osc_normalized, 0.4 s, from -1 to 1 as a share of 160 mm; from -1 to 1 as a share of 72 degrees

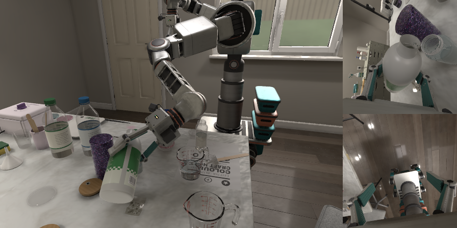R 418 26 361, 0 0 -100, 0 -100 0, 144. L 303 913 121, 65 59 -48, -23 -45 -86, 79. Camera 12 1348 473, 28 -88 -39, -95 -30 -2

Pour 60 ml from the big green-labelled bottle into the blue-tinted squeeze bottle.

[0.000, 0.000, 0.000, 0.000, 0.000, 0.000, -1.00, -0.002, 0.012, -0.017, 0.057, 0.013, 0.000, 0.04]
